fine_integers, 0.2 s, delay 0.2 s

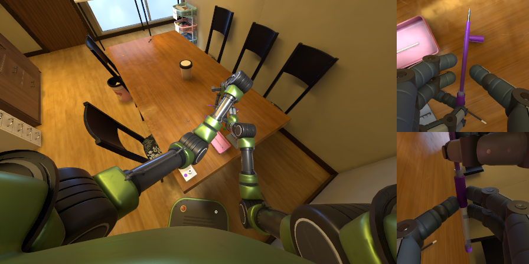R 672 -118 144, 98 20 -6, 11 -29 95, 5, tips 0 -12 145, 12 10 146, -12 10 146. L 666 -56 172, -1 30 -96, 99 16 4, 14, tips 0 16 146, 12 -15 147, -12 -15 147. Base. Camera 104 5 741, 54 5 -84, 9 -100 0
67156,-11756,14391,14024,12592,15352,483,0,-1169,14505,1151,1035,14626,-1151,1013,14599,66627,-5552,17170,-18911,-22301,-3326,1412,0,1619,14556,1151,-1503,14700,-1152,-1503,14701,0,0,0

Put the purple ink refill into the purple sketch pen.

67158,-11757,14393,14023,12594,15349,0,0,322,13845,1152,-218,14133,-1152,-197,14091,66701,-5852,18406,-18877,-22360,-3274,1633,0,1709,14549,1151,-1631,14701,-1152,-1631,14702,1,-3,-1
